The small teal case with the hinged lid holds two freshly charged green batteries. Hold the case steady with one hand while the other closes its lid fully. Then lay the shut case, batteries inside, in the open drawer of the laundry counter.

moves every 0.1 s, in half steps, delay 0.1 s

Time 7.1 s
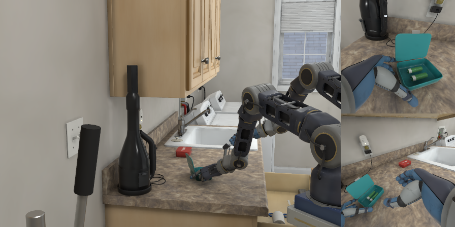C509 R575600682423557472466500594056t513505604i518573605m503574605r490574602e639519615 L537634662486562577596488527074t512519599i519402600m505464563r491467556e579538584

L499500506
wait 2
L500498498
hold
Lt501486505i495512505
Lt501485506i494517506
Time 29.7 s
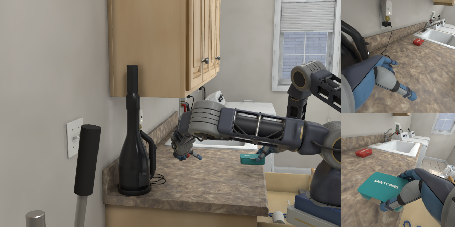C509 R606620688433572518526500596071t514494604i517577605m503578605r489579602e630520611 L521606641559562552573488433060t513511603i513413604m505463562r491466555e528546524

R580504526500538500500t499538500m501485498r500493500
R580504526500538500500
R580504526500540500500
R582504526500540500500e485520501
R578504526500538500500
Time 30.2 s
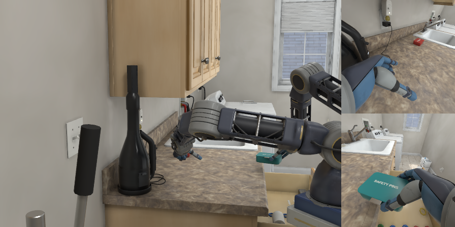C509 R628621696443572540559501581071t513494604i517577605m503578605r489579602e628522612 L521606641559562552573488433060t513511603i513413604m505463562r491466555e528546524

R572512524500536500500
R565520523500532500500
R553538518500526498500t499538500
R544554514500520498500
R527574508500514500500
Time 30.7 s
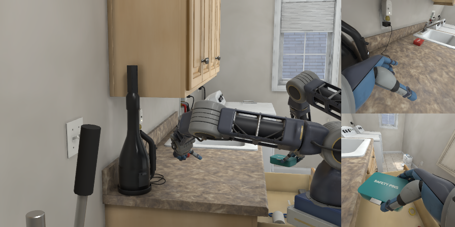C509 R644630703456572554578500563071t512494604i517577605m503578605r489579602e626534615 L521606641559562552573488433060t513511603i513413604m505463562r491466555e528546524

R518586504500510500500
R506596499e487600513
R502600498e488604508
R497600497e497602505 Le500502500
R494596499e503598503
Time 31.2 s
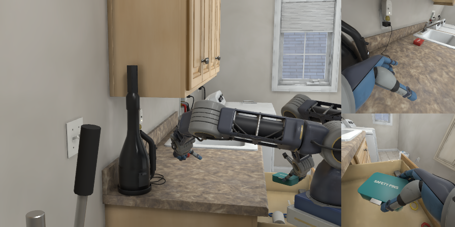C509 R646656703459572555581500559071t512494604i517577605m503578605r489579602e624558618 L521606641559562552573488433060t513511603i513413604m505463562r491466555e528546524

R492588498e503592497
R492580498e502586490
R492570498
R496560499
R498546502
